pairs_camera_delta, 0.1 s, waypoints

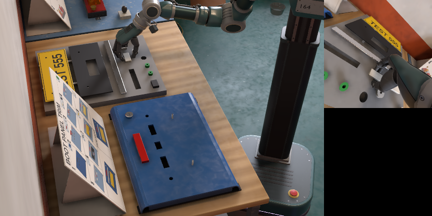R -138 -206 2028, -1 74 68, -96 18 -21, 30, tips 15 22 125, 23 67 125, 6 68 125, -10 41 66, -21 39 60. Base. Camera 1271, 1 -73 -68

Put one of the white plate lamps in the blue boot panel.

position x=-1 y=+2 z=+1 rotation rx=-0.1 ry=-0.2 rz=+0.3 grip=-19 thumb thumb_x=+0 thumb_y=+6 thumb_z=+0 index index_x=+0 index_y=-5 index_z=+0 middle middle_x=+0 middle_y=-5 middle_z=+0 ring ring_x=+0 ring_y=+0 ring_z=-1 little little_x=+0 little_y=+0 little_z=+0 | base forward=+0 left=+0 turn_left=+0.0
